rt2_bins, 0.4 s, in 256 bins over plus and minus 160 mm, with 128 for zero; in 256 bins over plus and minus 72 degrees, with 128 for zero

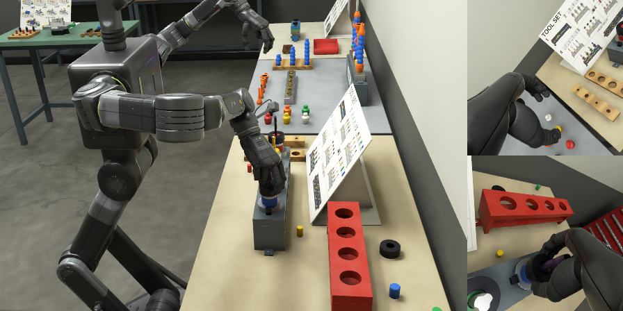R 423 -203 167, 0 -1 -100, 67 -75 1, 43, tips 15 16 125, 24 74 125, 7 75 125, -10 43 56, -22 42 51. L 332 449 342, 0 0 -100, -94 34 0, 57, tips 15 -11 124, 24 -83 126, 6 -83 125, -10 -40 66, -22 -40 59. Base. Camera 531 -1297 832, -16 87 -46, 99 14 -7

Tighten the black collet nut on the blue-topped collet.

0 128 128 128 128 128 130 145 126 118 129 129 132 129 128 132 129 128 128 128 128 128 128 128 128 128 128 128 128 104 128 128 128 128 128 128 128 128 128 128 128 128 128 128 128 128 128 128
